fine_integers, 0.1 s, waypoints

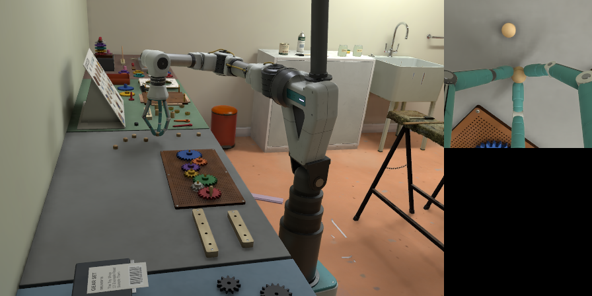R 453 -451 48, 0 -1 -100, -99 -12 0, 14, tips 0 -13 199, 13 7 199, -11 6 199. Base. Camera 795 1099 625, -35 -86 -37, -93 35 6
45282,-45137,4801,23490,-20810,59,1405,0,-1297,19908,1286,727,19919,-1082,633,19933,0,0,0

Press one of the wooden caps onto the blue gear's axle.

43551,-40990,9279,23314,-20958,-11,0,0,-587,19694,271,204,19574,-92,0,19530,-6,-76,0
